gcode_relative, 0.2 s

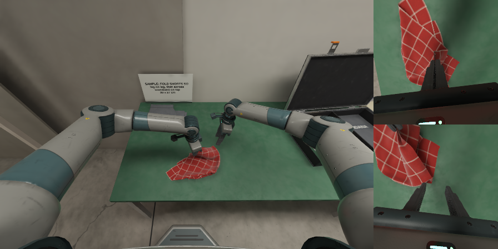R 643 -194 87, -3 13 -99, 99 -9 -4, 53. L 545 -45 91, 6 -11 -99, 94 33 2, 2. Base. Head 0 49. Camera 136 -2 808, 66 0 -75, 0 -100 0

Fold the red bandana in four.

T1 G91 G1 X3.9 Y24.8 Z3.4 A-1.6 B-0.6 C-3.4 S55.9
T2 G91 G1 X-23.3 Y12.0 Z11.3 A-2.0 B-0.7 C6.8 S0.0
